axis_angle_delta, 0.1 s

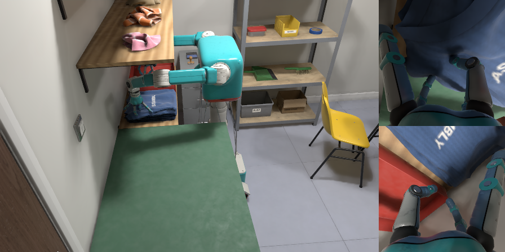R 501 -95 221, 20 1 -98, 98 0 20, 28, tips 0 -21 123, 96 0 109, 0 21 123, -96 0 109. L 543 156 77, 0 0 -100, -24 -97 0, 43, tips 0 27 123, 96 0 109, 0 -29 123, -93 0 112. Base. Camera 230 1699 1112, -1 -80 -61, -100 4 -4

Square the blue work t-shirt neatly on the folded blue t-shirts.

right position: 0.0 0.0 0.0; gripper: 2.8; thumb: 0.0 0.0 0.0; index: 0.0 0.0 0.0; middle: 0.0 0.0 0.0; ring: 0.0 0.0 0.0
left position: 0.0 -0.4 -0.2; gripper: 4.8; thumb: 0.0 0.6 0.1; index: 0.0 0.0 0.0; middle: 0.0 0.0 0.0; ring: -0.3 0.0 -0.3
